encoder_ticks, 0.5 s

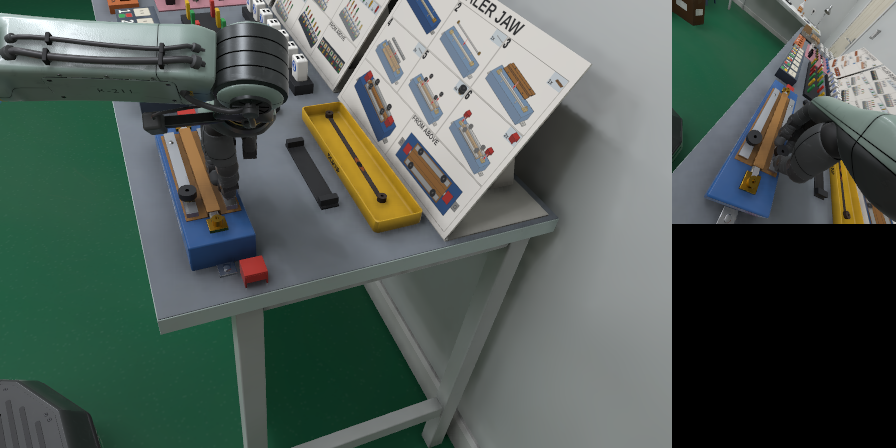R joints 26 25 64 36 -96 -100, 581 -115 876, -1 0 -100, 24 97 0, 13, tips 19 41 147, 31 73 149, 8 74 149, -13 49 71. Torso joints 789. Base. Camera 375 -690 1361, 42 61 -68, 86 -51 7
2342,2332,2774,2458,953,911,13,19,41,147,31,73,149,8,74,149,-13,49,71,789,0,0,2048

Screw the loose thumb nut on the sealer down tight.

2336,2153,3036,2394,1195,1393,0,21,55,143,30,66,148,8,65,147,-13,52,68,789,0,0,2048
